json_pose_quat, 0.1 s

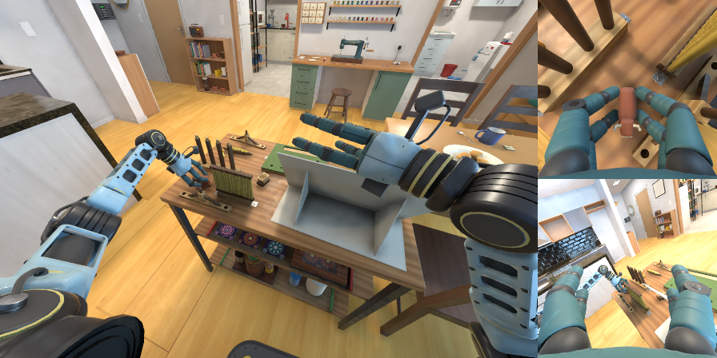R 440 5 386, 58 81 -7, 73 -56 -38, 112, tips 19 -66 131, 19 66 131, -19 66 131, -19 -66 131. L 577 435 42, 28 -40 -87, -81 -58 0, 19, tips 19 17 130, 19 -17 130, -19 -17 130, -19 17 130. Base. Head 16 43. Camera 133 24 550, 70 20 -69, 28 -96 0
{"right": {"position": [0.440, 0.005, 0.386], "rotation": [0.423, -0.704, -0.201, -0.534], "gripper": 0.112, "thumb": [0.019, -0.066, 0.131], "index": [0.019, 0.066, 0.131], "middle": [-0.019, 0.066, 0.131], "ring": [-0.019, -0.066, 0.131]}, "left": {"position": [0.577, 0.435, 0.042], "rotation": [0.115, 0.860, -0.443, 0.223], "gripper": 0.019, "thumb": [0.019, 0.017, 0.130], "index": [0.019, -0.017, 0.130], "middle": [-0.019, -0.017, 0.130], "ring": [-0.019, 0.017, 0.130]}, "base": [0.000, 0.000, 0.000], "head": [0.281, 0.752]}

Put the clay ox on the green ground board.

{"left": {"position": [0.578, 0.435, 0.047], "gripper": 0.004, "thumb": [0.019, 0.007, 0.127], "index": [0.019, 0.000, 0.123], "middle": [-0.019, 0.000, 0.123], "ring": [-0.019, 0.000, 0.123]}}
